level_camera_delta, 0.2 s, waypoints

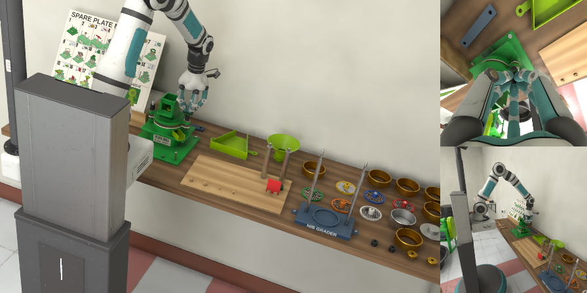R 14 952 1748, -5 100 2, -31 1 -95, 13, tips 0 -15 147, 13 -3 146, 8 12 146, -8 12 146, -15 -2 147. Base. Camera 1119, 7 53 84, 99 -13 0

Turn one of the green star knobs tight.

R499500499500501500507t500500500i507501504m506505504r499502501l500496501 B500500499
